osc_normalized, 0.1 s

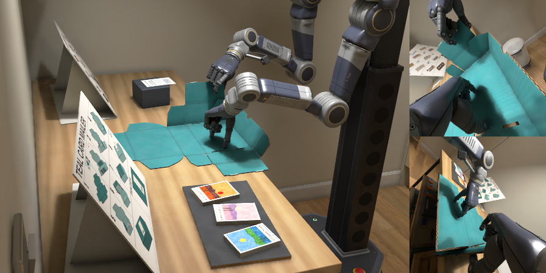R 454 -53 943, 43 7 -90, 52 80 31, 36, tips 15 11 111, 15 81 112, 6 43 75, -10 40 66, -21 39 59. L 499 118 857, 16 4 -99, -20 98 0, 45, tips 13 -6 124, 13 -90 125, 6 -43 73, -10 -41 65, -21 -40 58. Base. Camera 970 1481 1544, -27 -86 -43, -96 28 3

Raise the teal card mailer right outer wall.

[0.011, 0.062, 0.050, -0.031, 0.034, 0.066, 0.29, -0.003, 0.008, -0.005, 0.000, 0.000, 0.000, 0.000, 0.000, 0.000, 0.000, 0.000, 0.000, 0.000, 0.000, 0.000, 0.000, 0.000, 0.000, 0.000, 0.000, 0.000, -0.01, 0.000, 0.000, 0.000, 0.000, 0.000, 0.000, 0.000, 0.000, 0.000, 0.000, 0.000, 0.000, 0.000, 0.000, 0.000, 0.000, 0.000, 0.000]
